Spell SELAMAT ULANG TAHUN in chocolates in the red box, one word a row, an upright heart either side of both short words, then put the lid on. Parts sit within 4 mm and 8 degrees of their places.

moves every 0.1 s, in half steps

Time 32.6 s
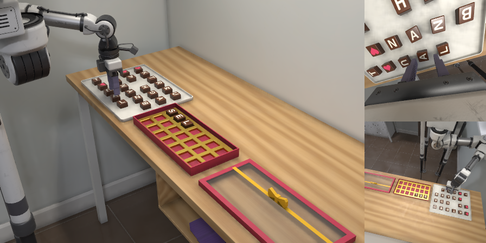C530 R429666596500600500542500409042e342589584

hold
hold
hold
R500512503
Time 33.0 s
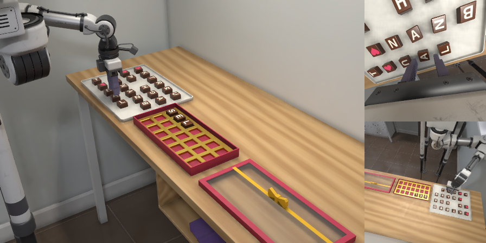C530 R429666597500600500542500409042e342589584

R499524507
R500530506
R500526503500498500485
R500518500
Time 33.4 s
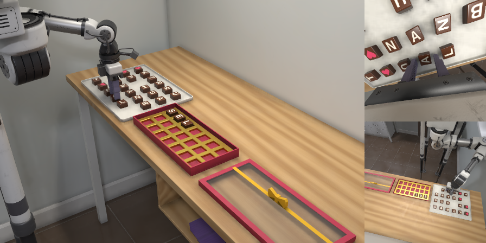C530 R429671597500600499543500409042e342593585

R500510500
hold
hold
hold
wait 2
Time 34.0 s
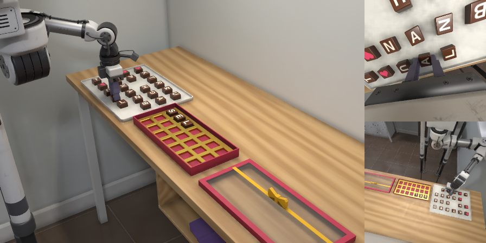C530 R429673597500600499543500410029e343593585

R500480500
R503460497501502499500
R516452485501512499500
R538458467500524500500e529474516
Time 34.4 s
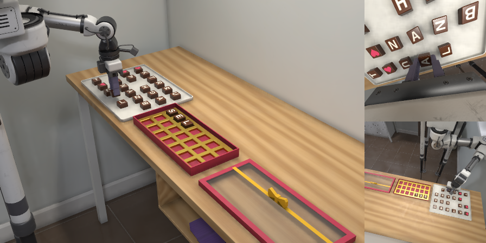C530 R430666596500600500540500409029e342591585

R565470446499538501500e561480534
R584480428500548500500e583488542
R595490416500556500500
R600496410500560500500
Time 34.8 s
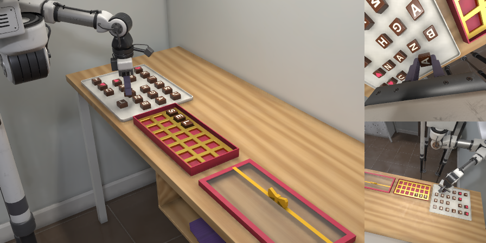C530 R446662583500600500510500400029e358588593

R603500410500562500500e630508542
R603500410500562500500e635504533
R600500410500562500500e636506523
R600500410499562499500e638510511
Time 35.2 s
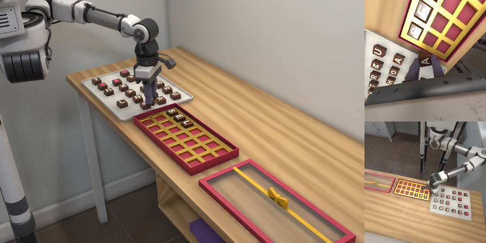C530 R466662565499600500467500406029e385589600

R603502410499562499500e644510498
R603504410499560499500e644510487
R597508413501558499500
R591508420501554499500
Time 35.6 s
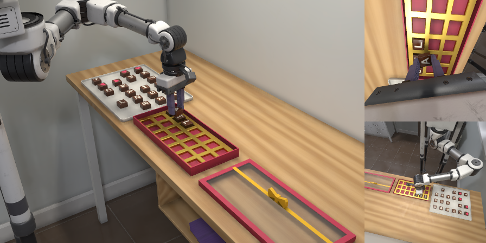C530 R487663547499600500430500428029e414591597

R572512435500544497500
R553512453499532499500
R528508474499518499500e533504487
hold
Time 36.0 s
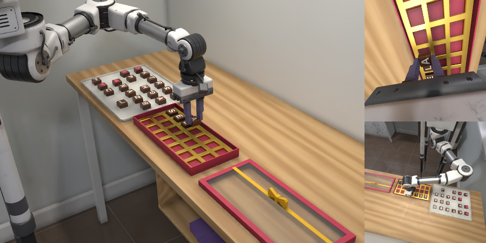C530 R498665536500600500415499447029e429594592

R501500501
hold
hold
R500512500
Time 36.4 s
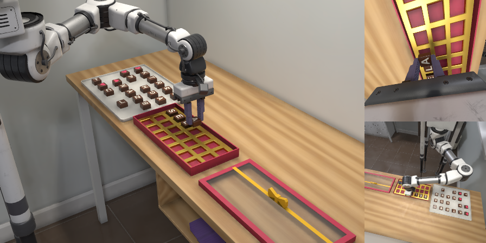C530 R499665537500600500415500448029e429594593

R500524500500498500500
R500530500
R500526500
R500520500
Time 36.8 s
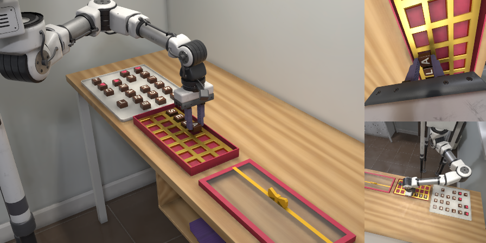C530 R499670537500600500415500447029e429597592

R500516500
R500512500
R500508500500500500506
R500504500
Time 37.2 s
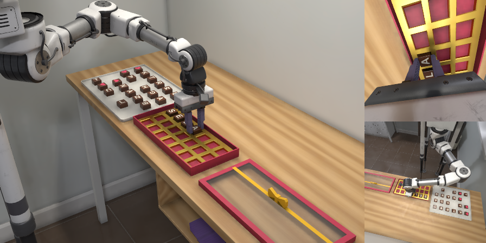C530 R499672537500600500415500447029e430599592

hold
hold
hold
hold
R500480500
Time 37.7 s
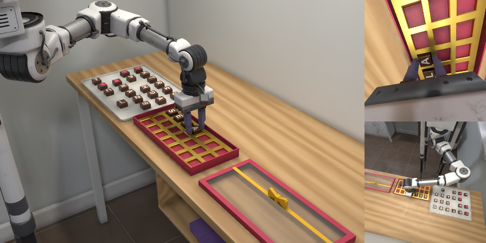C530 R499673537500600500415500447035e430599592

R497462503e493474502
R493452523
R485458546500502500507
R476468578
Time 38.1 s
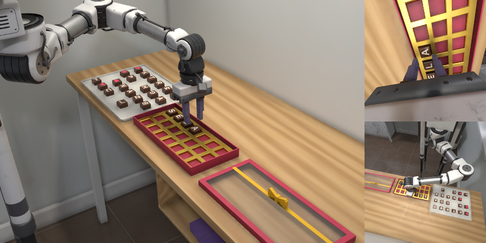C530 R497665541500600500415500447035e425594594

R468480601500504500500e422484524
R464490618501504501500
R461496624
R460502625500504500500e417502514
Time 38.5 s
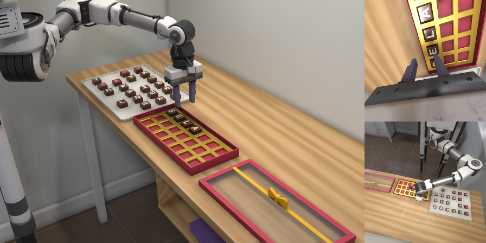C530 R490662563500600500414500449042e408592599

R460502625501504499500e421502510
R460502625501504499500e431500505
R460506625501504501500e438506503
R461510621501504501500e448508501
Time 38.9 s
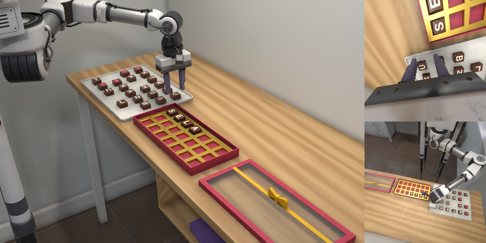C530 R482662588500600500412500452042e393593600

R463514612501504501500e462510501
R469518591e473510500
R478518566501502499500e482510500
R489512536
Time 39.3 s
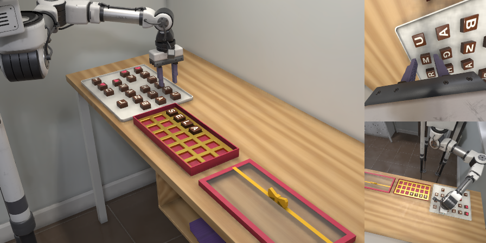C530 R476666607500600500411500454042e387595600

hold
hold
hold
hold
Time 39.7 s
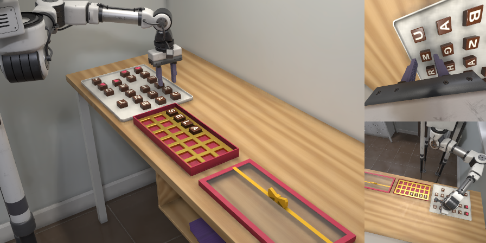C530 R475666609500600500411500454042e386596600

R499514499
R497528497500502500500
R499534499
R500528500500502500485
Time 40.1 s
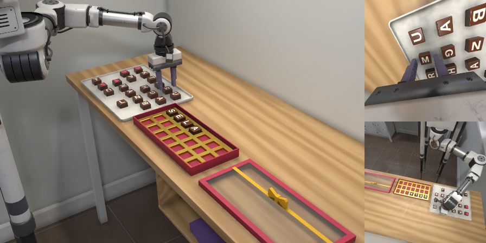C530 R475671609500600500411500455042e386598600

R500516500
R500508500
R500504500
hold
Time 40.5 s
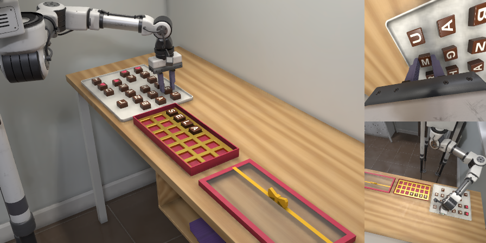C530 R475673609500600500411500455029e386599600

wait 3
R500482500
R501462496500498500500e499474499
R507452480500486500500
R516458455500474500500
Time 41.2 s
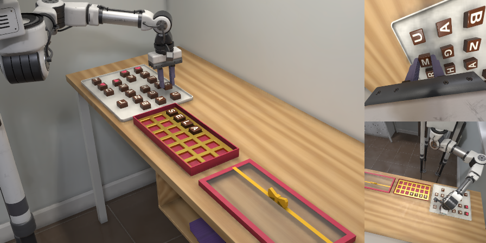C530 R475667607500600500412500452029e386596600

R527468425499458501500
R536478403499444501500e537482501
R541490386499436501500e548484500
R543498380500432500500e558488498
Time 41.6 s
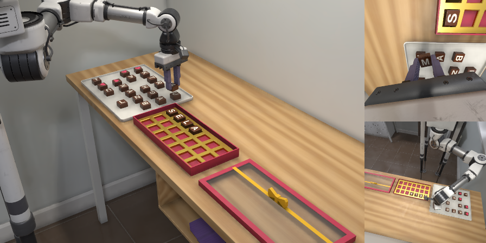C530 R482662589500600500434500424029e394592600

R543502380499428499500e566496495
R543500380499428499500e572492492
R543500380497428500500e581492487
R545500379497430500500e588498483
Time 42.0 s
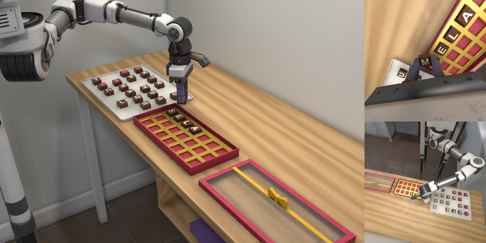C530 R491662565500600500478500402029e408590599

R545502379497428500500e595498475
R543504380499428501500e598498470
R542506385500432500500e597502464
R538508392499436499500e589506461
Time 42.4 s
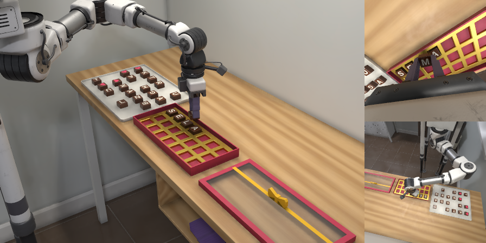C530 R500663541499600501527501404029e428590593

R531512412499448499500e572510465
R522512437497462500500e552508472
R512508465500480500500
R505504488500492500500
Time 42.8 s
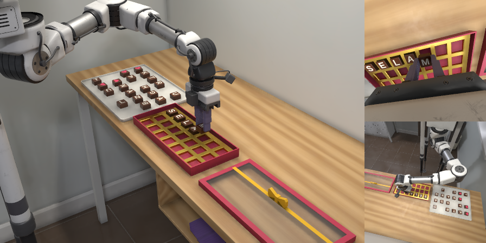C530 R505665527500600500552500415029e439591587

R500500500
hold
hold
hold
R501510501
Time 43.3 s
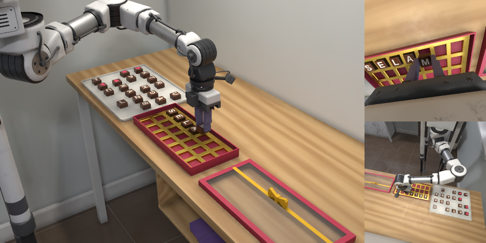C530 R505665527500600500553500415029e439591587

R503522503500502500500
R501526501
R501524501
R500520500
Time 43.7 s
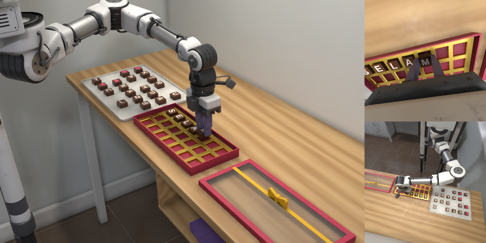C530 R505669527500600500552500415029e440594587

R500516500
R500512500
R500508500500500500506
R500506500
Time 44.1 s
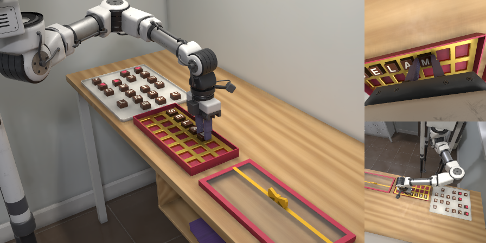C530 R505672527500600500552500415029e440596587

hold
hold
hold
hold
R500480500
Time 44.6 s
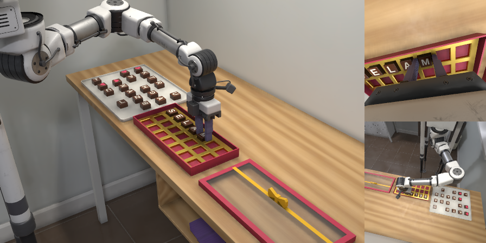C530 R505673527500600500552500415035e440596587

R497460503e492474503
R488450519e476468511
R478458539500500500507e456470522
R465470566e432478533
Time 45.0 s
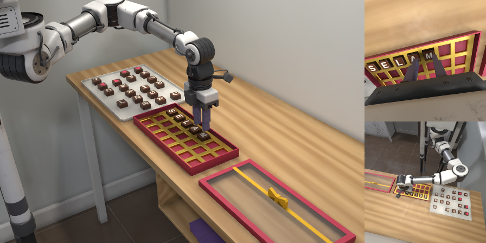C530 R503664531500600500552500415035e436591589

R452482583e413488540
R444490598e399492541
R440498602e396498535
R439500607e394496528
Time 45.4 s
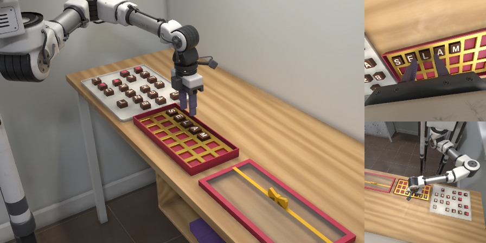C530 R492662549500600500552500415042e417589596

R439502607e395496521
R439504607e399498514
R440506605500502500500e404502508
R441510601e411504503
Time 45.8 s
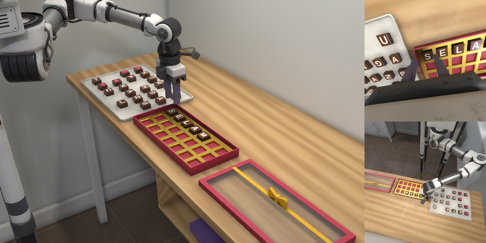C530 R480662571500600499552499414042e396589600

R445514593e422506500
R456518576503500500500e443508497
R469520555e462508498
R483514531
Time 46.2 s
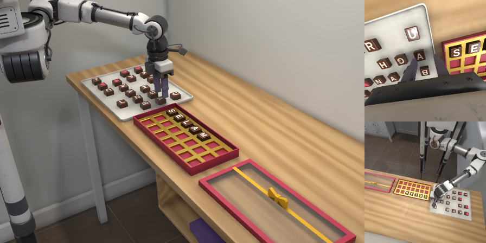C530 R471666586500600500551500414042e383590600

hold
hold
hold
R502514504
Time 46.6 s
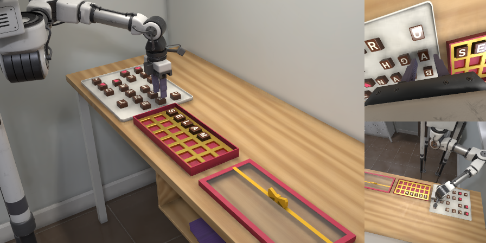C530 R470666588500600500551500414042e382591599

R502526507
R500530506
R501526501500498500485
R500516500
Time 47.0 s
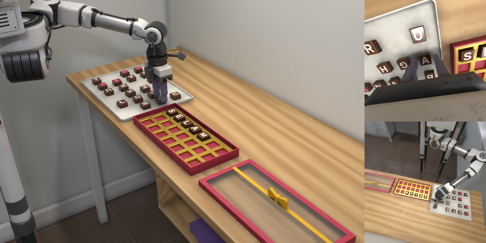C530 R470672589500600500552500414042e383594600

R500510500500500500500
hold
hold
hold
